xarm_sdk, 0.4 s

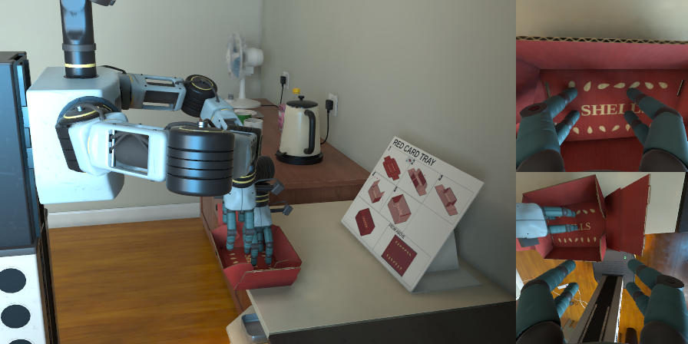R 353 -126 168, 2 29 -96, -8 -95 -29, 70, tips 18 -43 131, 19 43 131, -19 44 131, -19 -43 132. L 445 40 21, 1 -9 -100, -2 -100 9, 66, tips 19 41 131, 19 -41 131, -19 -41 131, -19 41 131. Base. Camera 120 -1181 658, 24 92 -31, 97 -25 3
right.set_servo_cartesian([352.8, -125.9, 168.4, -163.2, 0.4, -4.8])
right.set_gripper_position(531)
right.move_thumb(18.5, -43.4, 131.2)
right.move_index(18.6, 42.7, 131.4)
right.move_middle(-18.6, 43.5, 130.7)
right.move_ring(-18.6, -43.3, 131.5)
left.set_servo_cartesian([444.7, 39.7, 20.6, 174.9, -0.4, -1.1])
left.set_gripper_position(499)
left.move_thumb(18.6, 40.9, 130.9)
left.move_index(18.6, -40.9, 131.0)
left.move_middle(-18.6, -41.1, 130.7)
left.move_ring(-18.6, 40.9, 130.9)
base.move(0.0, 0.0, 0.0)

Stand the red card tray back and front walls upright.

right.set_servo_cartesian([380.8, -99.2, 157.2, -168.5, 5.0, -36.3])
right.set_gripper_position(534)
right.move_thumb(18.5, -43.1, 131.2)
right.move_index(18.6, 43.2, 131.3)
right.move_middle(-18.6, 43.3, 131.2)
right.move_ring(-18.6, -43.1, 131.6)
left.set_servo_cartesian([444.6, 40.6, 15.7, 170.5, -0.2, -1.1])
left.set_gripper_position(489)
left.move_thumb(18.5, 40.7, 130.9)
left.move_index(18.6, -40.7, 131.1)
left.move_middle(-18.6, -39.9, 131.7)
left.move_ring(-18.6, 40.8, 130.8)
base.move(-0.1, 0.2, 0.0)
